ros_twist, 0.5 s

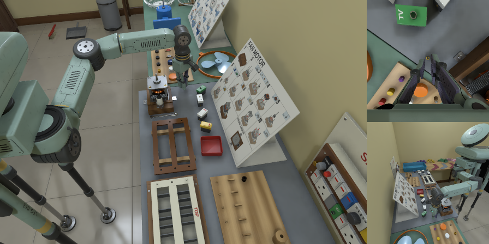R 667 405 33, 0 0 -100, -76 -65 0, 14. Base. Camera 571 -477 770, 6 66 -75, 99 -14 -4

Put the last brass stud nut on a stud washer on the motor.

twist: {linear: {x: 0.000, y: 0.000, z: -0.029}, angular: {x: 0.00, y: 0.00, z: -0.02}}
gripper: {position: 0.014}
cmd_vel: {linear: {x: 0.000, y: 0.000}, angular: {z: 0.000}}
